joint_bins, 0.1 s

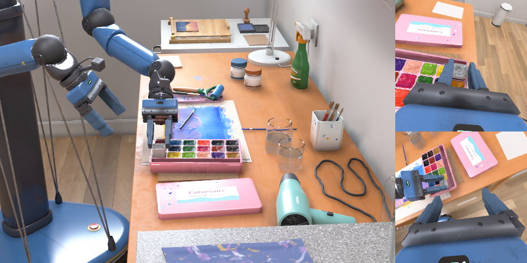R joints -8 -3 112 19 -75 159, 514 -83 173, 49 39 -78, 52 -85 -10, 94. L joints -6 1 82 49 -48 114, 547 40 73, 53 -62 -58, -76 -65 0, 35. Torso joints 731. Camera 1523 -909 778, -59 67 -44, 75 66 0

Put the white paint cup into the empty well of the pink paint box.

128 128 128 128 128 128 255 128 128 127 129 129 127 84 128
